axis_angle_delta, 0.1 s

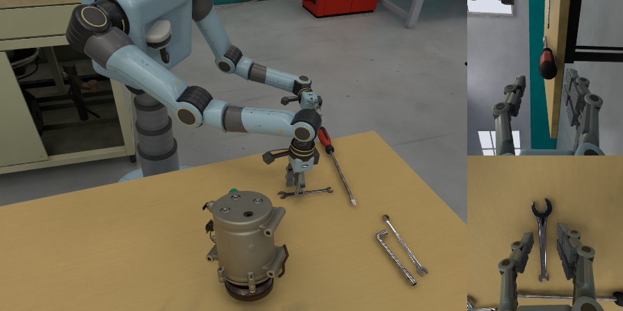R 648 -159 20, 0 1 -100, -62 78 0, 34. L 596 188 24, 57 -82 -4, -2 3 -100, 54. Camera 851 -938 824, -35 67 -65, 88 47 1

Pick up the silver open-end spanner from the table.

right position: 1.2 0.9 0.4; rotation: -0.15 0.29 0.94 1.6
left position: 0.0 0.0 0.0
